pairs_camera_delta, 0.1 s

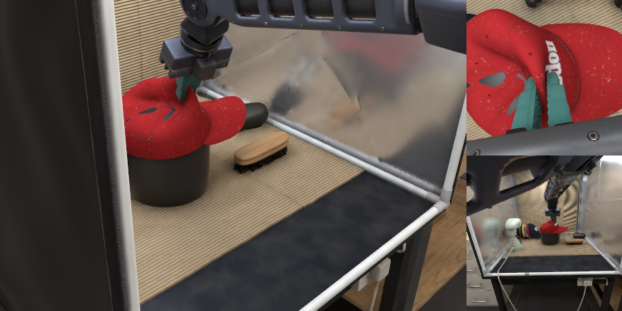R -86 -116 1073, -24 57 78, 86 -25 45, 8. Camera 646, 2 -86 -51

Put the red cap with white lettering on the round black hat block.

position x=-8 y=+9 z=+0 rotation rx=-0.1 ry=-0.1 rz=+0.0 grip=-3
